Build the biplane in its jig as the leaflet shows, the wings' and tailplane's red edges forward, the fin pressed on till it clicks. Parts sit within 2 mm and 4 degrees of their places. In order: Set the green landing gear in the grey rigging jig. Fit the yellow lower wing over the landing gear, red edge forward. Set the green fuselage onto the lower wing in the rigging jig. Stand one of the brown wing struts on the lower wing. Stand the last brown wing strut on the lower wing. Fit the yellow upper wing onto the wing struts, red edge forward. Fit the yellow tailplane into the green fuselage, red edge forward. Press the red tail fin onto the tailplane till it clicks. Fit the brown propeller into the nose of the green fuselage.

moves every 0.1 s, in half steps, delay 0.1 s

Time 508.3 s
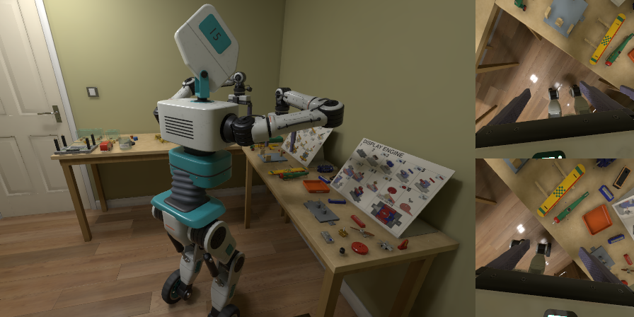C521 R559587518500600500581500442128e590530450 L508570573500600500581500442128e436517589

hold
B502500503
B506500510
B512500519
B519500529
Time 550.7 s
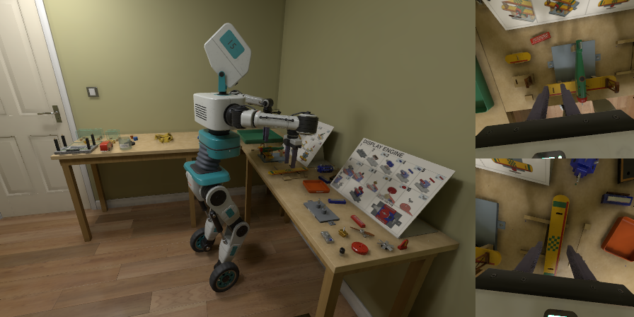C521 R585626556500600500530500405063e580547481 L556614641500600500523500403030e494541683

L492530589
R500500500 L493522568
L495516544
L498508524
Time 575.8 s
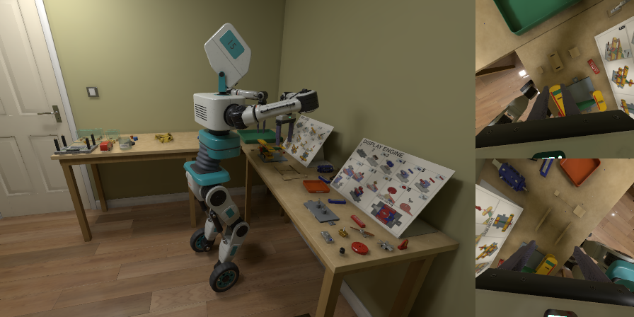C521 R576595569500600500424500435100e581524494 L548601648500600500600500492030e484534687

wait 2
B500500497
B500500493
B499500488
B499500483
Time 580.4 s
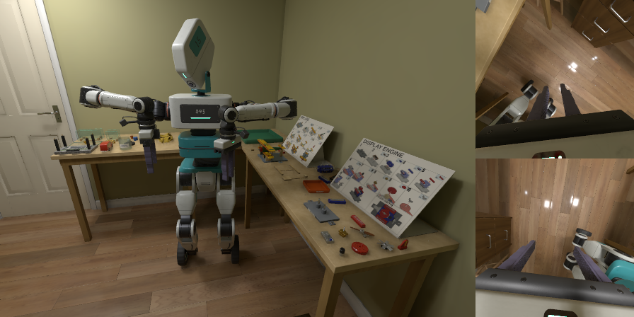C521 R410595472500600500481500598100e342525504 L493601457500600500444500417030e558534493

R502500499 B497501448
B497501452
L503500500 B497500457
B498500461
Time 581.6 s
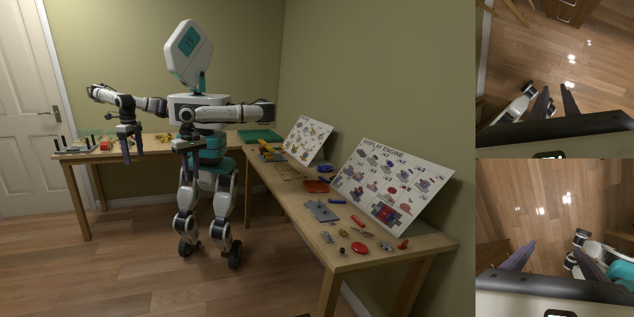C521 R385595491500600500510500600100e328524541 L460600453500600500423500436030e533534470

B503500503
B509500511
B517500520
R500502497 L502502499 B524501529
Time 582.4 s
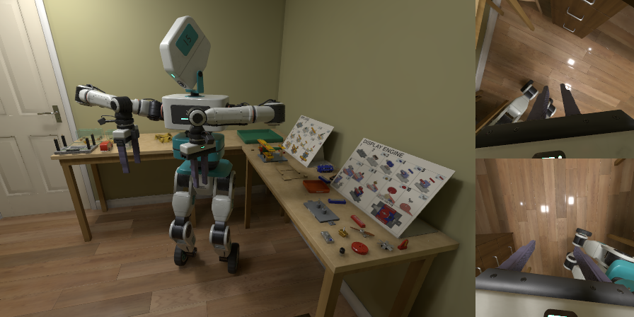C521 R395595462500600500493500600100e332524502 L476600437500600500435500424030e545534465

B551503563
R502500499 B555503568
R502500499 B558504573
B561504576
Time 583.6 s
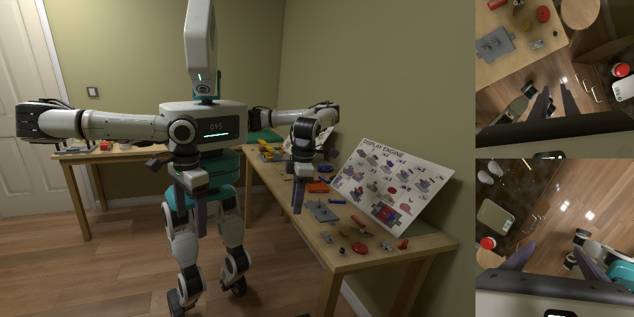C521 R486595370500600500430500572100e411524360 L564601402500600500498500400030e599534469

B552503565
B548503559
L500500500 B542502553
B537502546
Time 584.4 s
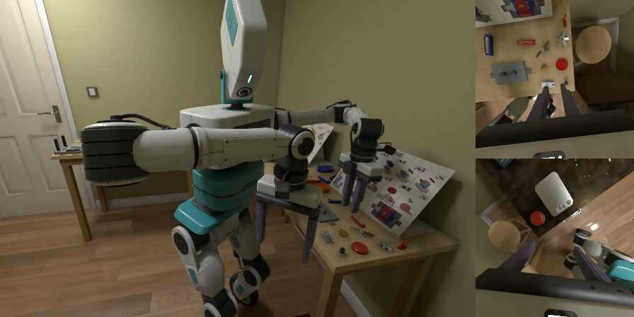C521 R538596354500600500413500549100e469524323 L603601407500600500527500404030e618534480

hold
hold
hold
L500500500
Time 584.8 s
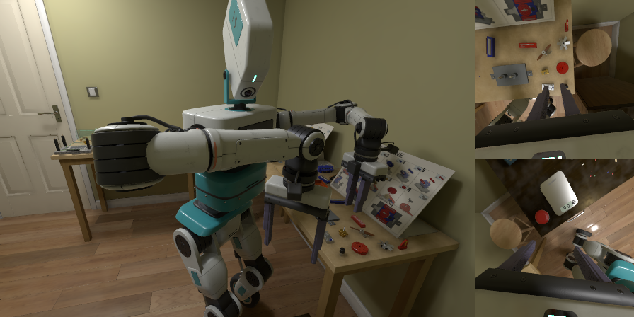C521 R539595353500600500412500548100e471525322 L604600407500600500528500404030e618534481

hold
hold
hold
R510504507503500498500 L504502499500492500500
R526510518508502497500 L510504500500484500500
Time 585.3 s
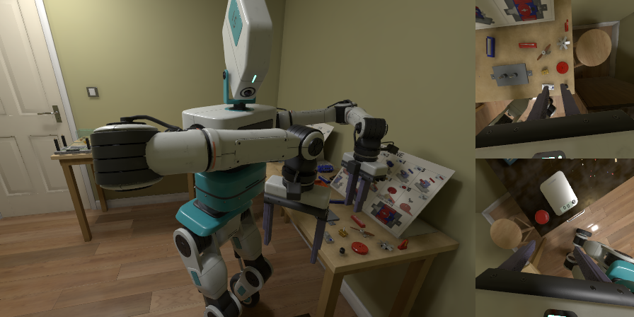C521 R540596353501600500412500548100e471525322 L604600407500600500528500404030e618534481

R550518533514502492500 L517508500500470500500
R572524546519502488500 L526512498500454500500
R590530557525504486500 L532514496500442500500
R602534566528504484500e562530506 L535516496500436500500
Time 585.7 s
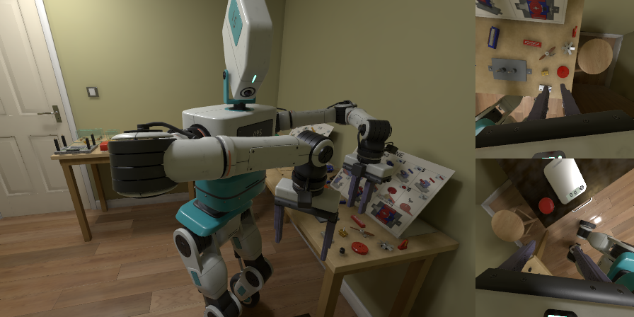C521 R552600362507599512413500550100e482529322 L609602407500600500554500416030e618535481

R607536569530504480500e562536509 L538518497500432500500
R607534569530504480500 L538518497500430500500
R607534569530504480500 L538516497499432498500
R607534569530504480500 L539516496499432498500
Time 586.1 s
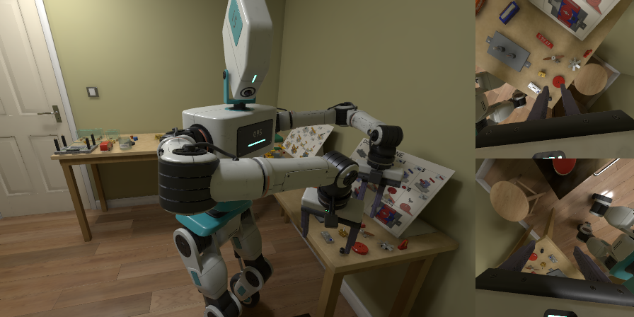C521 R576608377520592533415500552100e496539325 L617606406500600501589501454030e619536481

R609532568530504480500 L540516497500432500500
R608532567530506480500 L538516497500432500500
R596528561526506481500 L538518497499432498500e500500493
R581522551521504482500 L538518497499432498500
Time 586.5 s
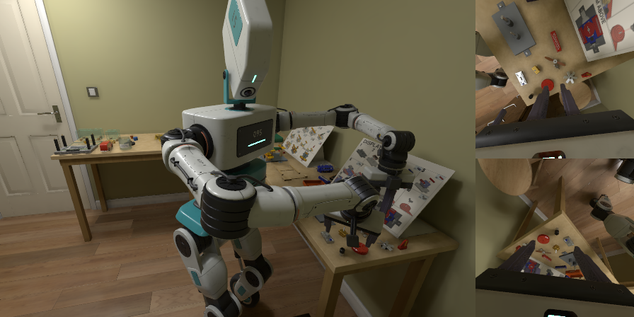C521 R599615392533579551416499555100e508554331 L626610405499600500600501505030e619538479

R558516534515502486500 L538514497499432498500
R534510519510502493500 L538516497500432500500
R517502510 L536516495500432500500
L536516495500432500500
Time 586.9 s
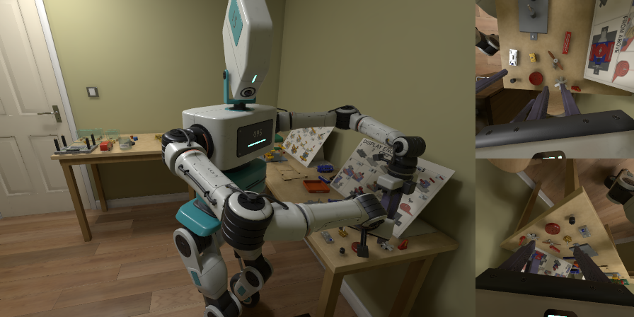C521 R610618398539571558417499556100e513560335 L634614404499600500584501555030e618539477

L538518497502432499500
L538518497500432497500
L539516496499430498500
L539516498500430500500
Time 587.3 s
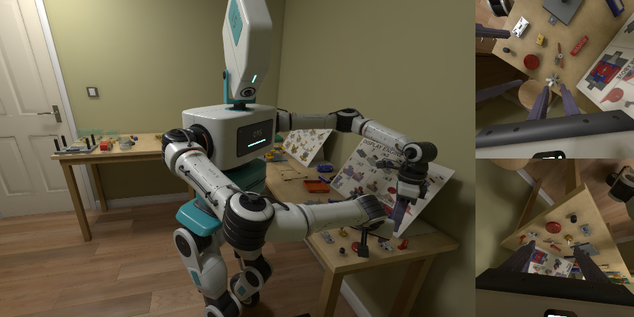C521 R610618398539571558417500556100e513560335 L642617404500600500545500590030e618542474

L538518497500432500500
L535516496500436497500
L530514497500446497500
L524512499500458500500
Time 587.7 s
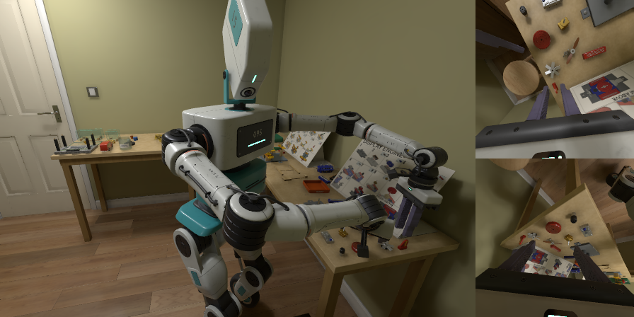C521 R610618398539571558417500556100e513560335 L650621403500600500496500600030e617544469

L516516498500474500500
L508518497499488498500
L502512499499496498500
L501504502
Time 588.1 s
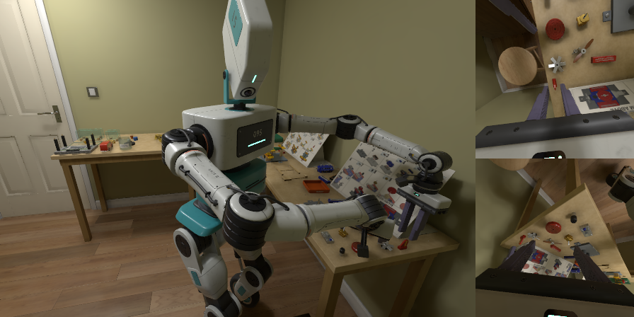C521 R610618398539571558417500556100e513560335 L653625402500600500478500598030e617546467

hold
hold
hold
L500508500500498500500
L500520500500496500500
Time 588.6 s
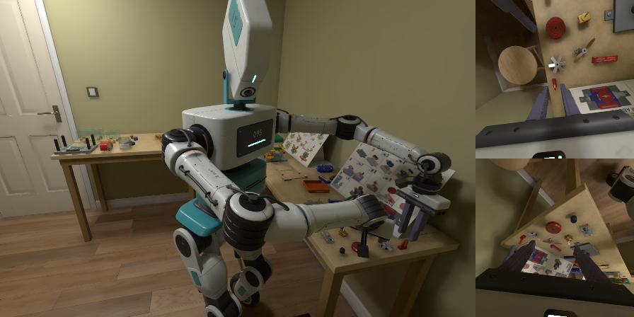C521 R610618398539571558417500556100e513560335 L654625403500600500478500597030e617547467

L500536500500496500500
L500544500500496500500
L498540501
L500526500
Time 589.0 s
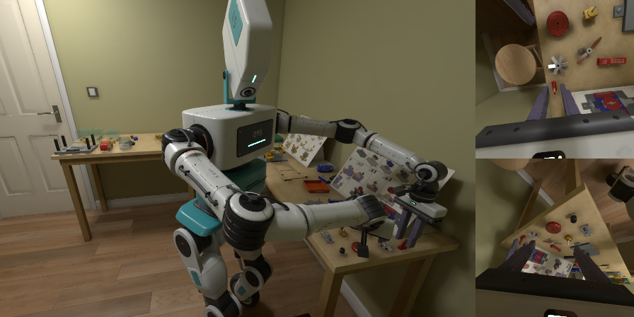C521 R610618398539571558417500556100e513560335 L653634403500600500475500597030e616551466

L500512500
hold
hold
L500500500500500500470
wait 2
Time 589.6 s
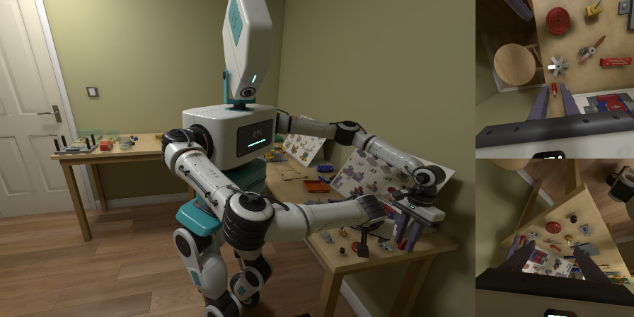C521 R610618398539571558417500556100e513560335 L653635403500600500475500597030e616552466

hold
hold
hold
hold
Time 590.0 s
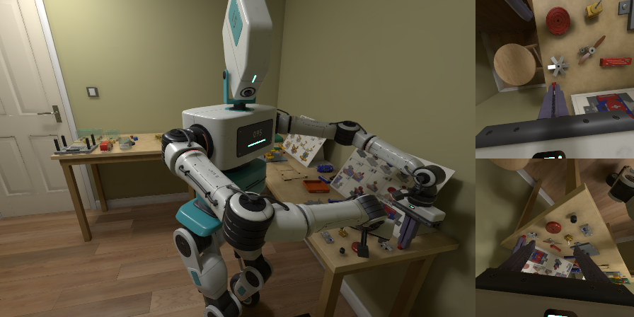C521 R610618398539571558417500556100e513560335 L653635403500600500475500597003e616552466

hold
L500488500
L501472502
Re500500500 L499446506500504500500e504464509
R501502502 L497426512500512500500
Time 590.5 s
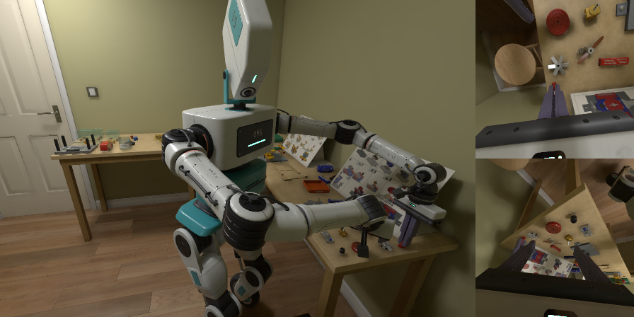C521 R610618398539571558417500556100e513560335 L653629403500600500476500597003e617548468

R506502508 L492416533500530500500
R516502521 L488416554501548502500
R530504540e533494528 L485420566501560502500
R543506558 L485426569501564502500
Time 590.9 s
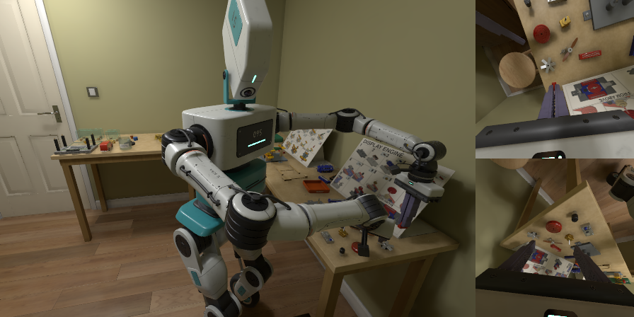C521 R613619402539571558417500556100e517560339 L652613412501600500503500600003e619537482

R555506574 L485438564501558502500
R559510581 L488450554501548502500
R550516570 L493466538501534502500
R538522551 L496478521501520502500
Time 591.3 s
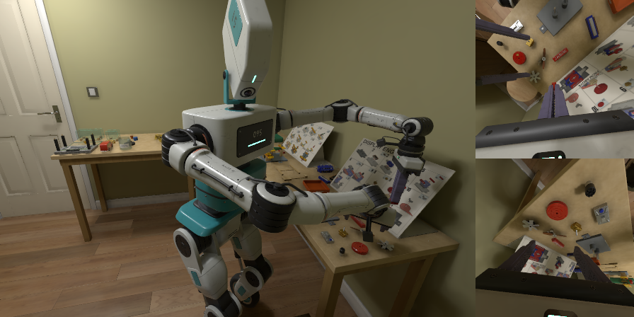C521 R624621418539571559417499556100e530562354 L649600425501600499542500591003e618533494

R523526528 L496490508501510502500
R510524510
R503514500
hold
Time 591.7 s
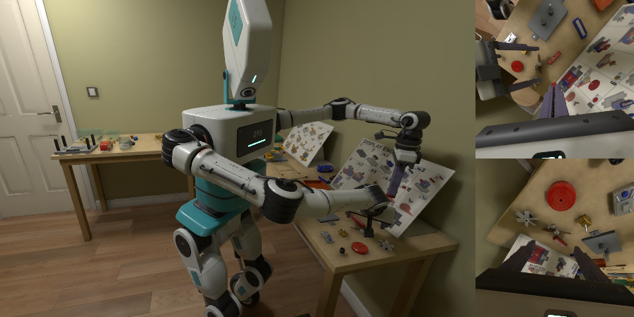C521 R629626423539571558417499556100e532565359 L648598426500600500548500588003e618533495

R500500500
hold
hold
R500508500500500500493
R500520500502502499500
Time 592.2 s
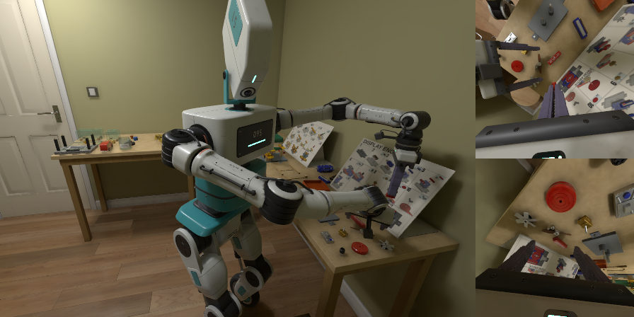C521 R629626423539571558417500556100e532565359 L648598426500600500548500588003e618533495

R498536501
R500544500
R501538502
R500526500500500500483
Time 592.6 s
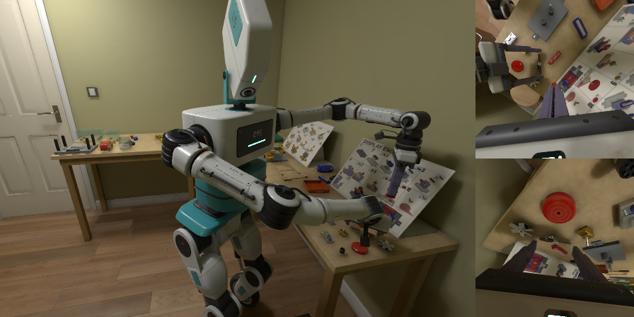C521 R629635424540570559418500557093e532570361 L648598426500600500548500588003e618533495

R500514500
R499510498
L501502502
hold
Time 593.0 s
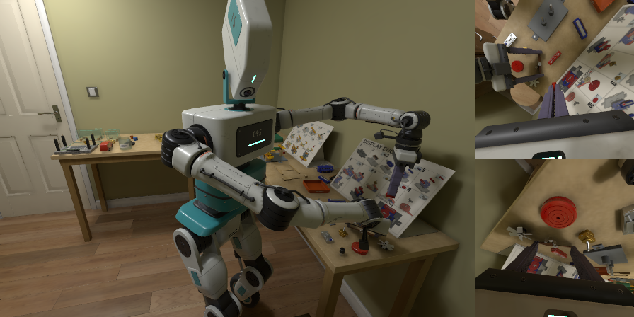C521 R629635424541570559418500557083e532571362 L648598426500600500548500588003e618533495

R499510498498500501504
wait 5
R499498498
R499484498
R495452496497498502500
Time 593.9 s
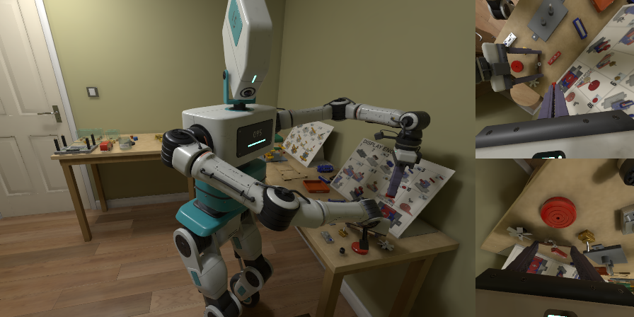C521 R629634423540570559418500557083e532570361 L648598426500600500548500588003e618533495

R484430489494494505500
R460428473484482509500
R435440457475470514500
R415460437465462516500
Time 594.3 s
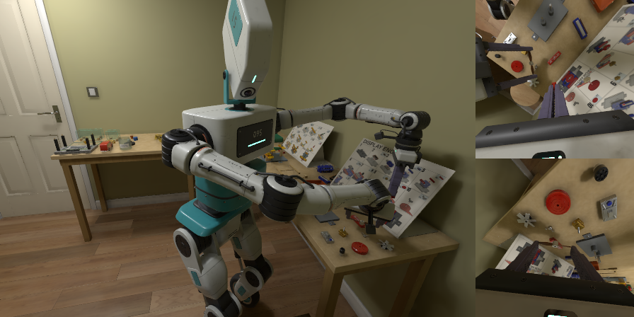C521 R620620418529579554411501546083e531557354 L648598426500600500548500588003e618533495

R402478426459456518500
R401484422456452515500
R404486419454452512500e488434484
R413484421452452509500
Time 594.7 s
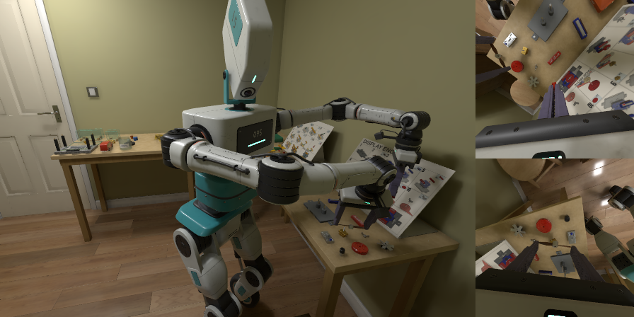C521 R599615401506595531401502513083e528543349 L648598426500600500548500588003e618533495

R420484420451452504500
R428482421452452499500
R435480424454452495500
R443480425456452491500
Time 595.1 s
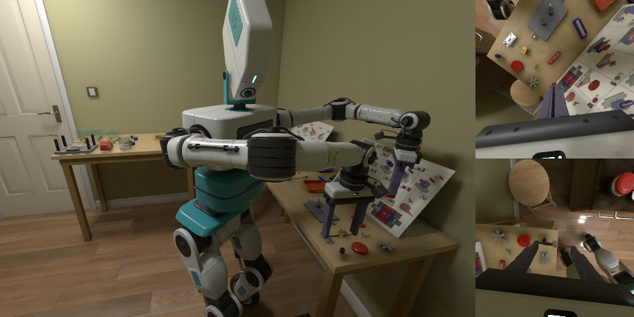C521 R583611384503600495403501477083e521529344 L648598426500600500548500588003e618533495

R452478426455454486500
R460476430457454482500
R468476434459454478500e448454477
R475476436461454474500e440460473
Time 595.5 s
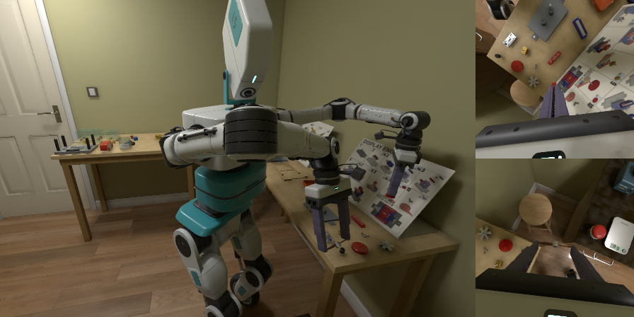C521 R574606368524592467418501443083e510519339 L648598426500600500548500588003e618533495

R478474441464456472500
R483476450471460474500
R487480460478466477500
R492486473486478481500
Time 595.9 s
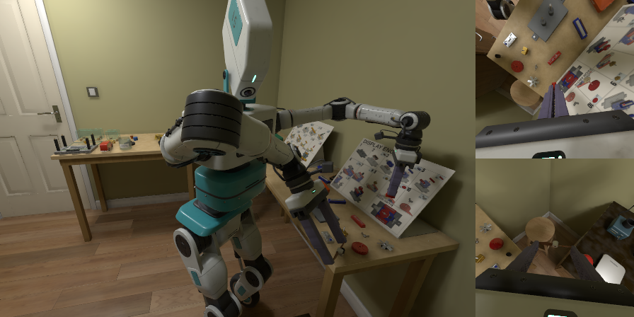C521 R570601357552575460439500421083e494516331 L648598426500600500548500588003e618533495

R495490486492488489500
R498496494495494496500
hold
hold
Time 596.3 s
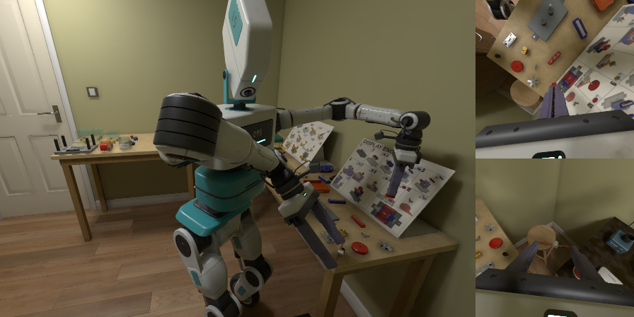C521 R570599355558571460444500417083e490516329 L648598427500600500548500588003e618533495

hold
B496500495
B490500487
R497498500 B483500478
L497498500 B476501469
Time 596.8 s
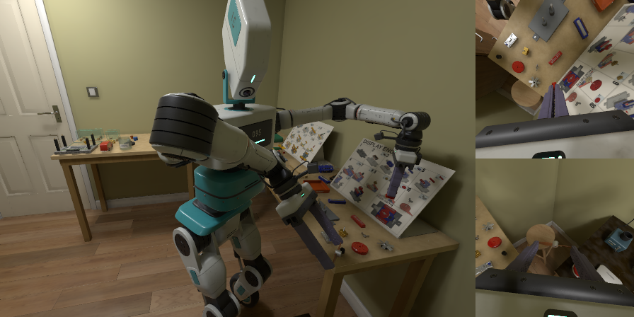C521 R565600355557571459442500419083e483516332 L646598424500600500550500586003e617533493

L499498498 B469501461
B463501453
R497498500 L497498500 B458502446
R497500500 B453503440
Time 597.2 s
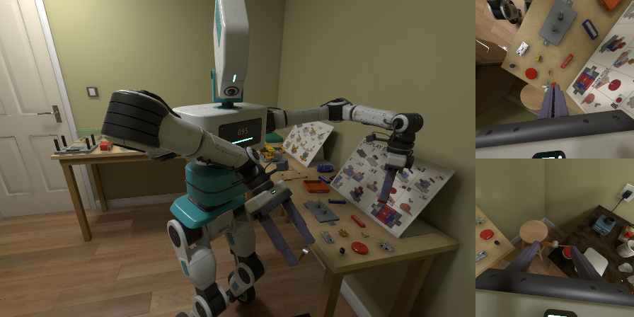C521 R541599356551571452432500427083e454516345 L630598414500600500561500579003e610533486

R498500501 L500500500 B449503434
L500500500 B445504429
B442504426
B440504423
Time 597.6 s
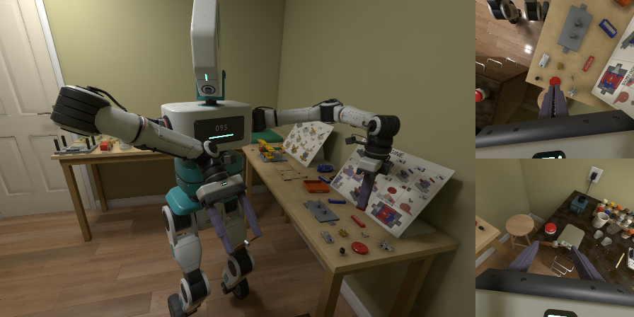C521 R504600365540571442418500443083e415516374 L603598403500600500576500565003e598533477

B439505421
R500500500500502500500 B439505420
L500500500 B439505421
B440504422
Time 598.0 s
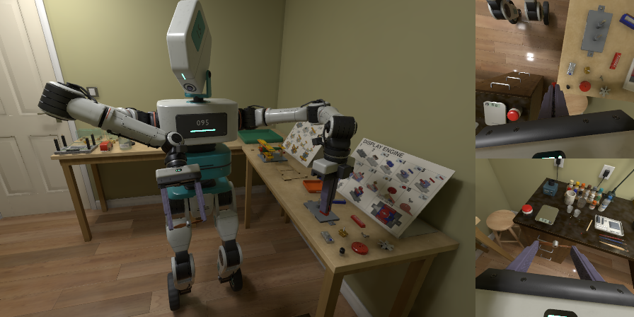C521 R464599385525571434406500465083e380517415 L569598398500600500590500544003e582533471

B441504424
B444504427
B448504432
B452503438
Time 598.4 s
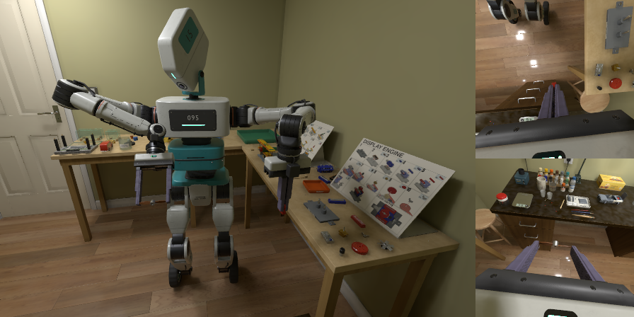C521 R431599413509571430401500487083e357517460 L537598401500600500597500522003e567533468

B456502443
L503500500 B461501450
B467501458
R502500499 B474501466
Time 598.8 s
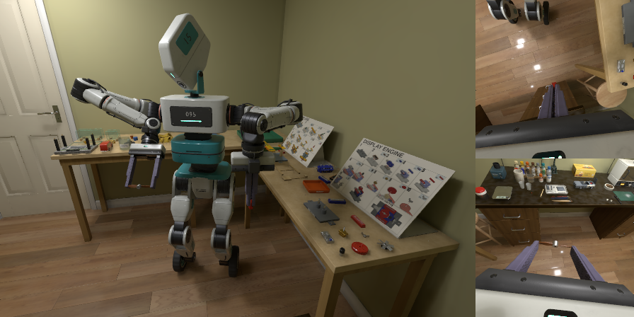C521 R412599437497571429400500504083e348517493 L515598408500600500600500506003e556533469

B480501474
L502502499 B487500483
R503502498500498500500 L503500500 B494500492
B499500500
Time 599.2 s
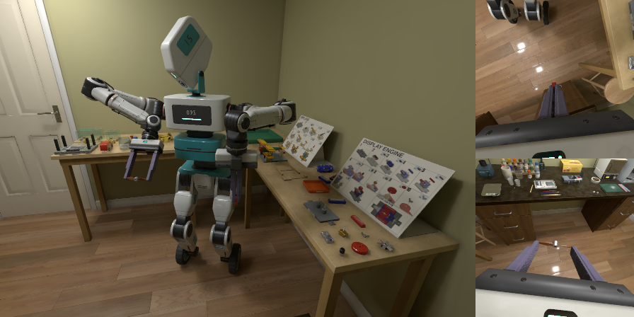C521 R406599448492571430401500511083e346516506 L506598412500600500600500499003e553533470

R500502497 B500500507
B499500512
B498500518
B497500523
